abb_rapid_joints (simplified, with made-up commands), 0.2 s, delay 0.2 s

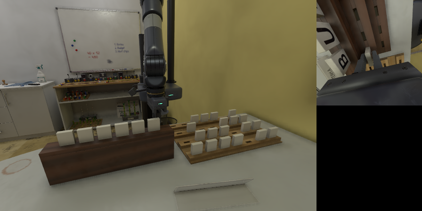R joints 8 50 87 0 43 -103, 523 -66 106, -1 0 -100, -100 -9 1, 21. Torso joints 534. Base. Camera 1018 -149 359, -93 17 -32, 19 98 -3
MoveAbsJ [8.2,50.2,86.7,0.0,43.4,-103.2], v10, fine, tool0;
g_MoveTo 21.2;
Set_torso [534.3];
Set_base [0.0,0.0,0.0];

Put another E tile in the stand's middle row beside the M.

MoveAbsJ [4.9,45.0,87.2,0.0,48.1,-99.9], v200, fine, tool0;
